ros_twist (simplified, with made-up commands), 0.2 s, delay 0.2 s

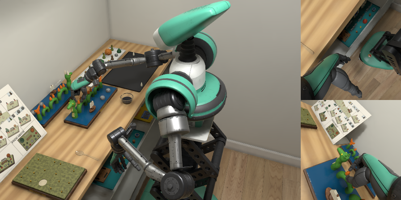R 573 47 95, 10 6 -99, 85 51 12, 6, tips 15 31 124, 15 61 126, 7 44 66, -10 42 59, -22 41 53. L 181 268 -28, -61 10 -78, -74 26 61, 96, tips 15 12 123, 21 -106 124, 4 -106 125, -13 -107 122, -28 -104 102. Base. Camera -190 1032 1035, 27 -74 -62, -94 -35 1

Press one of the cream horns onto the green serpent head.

right_twist: {linear: {x: -0.001, y: 0.000, z: 0.046}, angular: {x: 0.00, y: 0.00, z: 0.00}}
right_gripper: {position: 0.009}
right_thumb: {thumb_x: -0.005, thumb_y: 0.007, thumb_z: 0.000}
right_index: {index_x: 0.003, index_y: -0.006, index_z: 0.003}
right_middle: {middle_x: -0.005, middle_y: -0.003, middle_z: 0.005}
right_ring: {ring_x: 0.000, ring_y: 0.000, ring_z: 0.000}
right_little: {little_x: -0.001, little_y: -0.003, little_z: 0.007}
left_twist: {linear: {x: 0.000, y: 0.000, z: 0.000}, angular: {x: 0.00, y: 0.00, z: 0.00}}
left_gripper: {position: 0.096}
left_thumb: {thumb_x: 0.000, thumb_y: 0.000, thumb_z: 0.000}
left_index: {index_x: 0.000, index_y: 0.000, index_z: 0.000}
left_middle: {middle_x: 0.000, middle_y: 0.000, middle_z: 0.000}
left_ring: {ring_x: 0.000, ring_y: 0.000, ring_z: 0.000}
left_little: {little_x: 0.000, little_y: 0.000, little_z: 0.000}
cmd_vel: {linear: {x: 0.000, y: 0.000}, angular: {z: 0.00}}
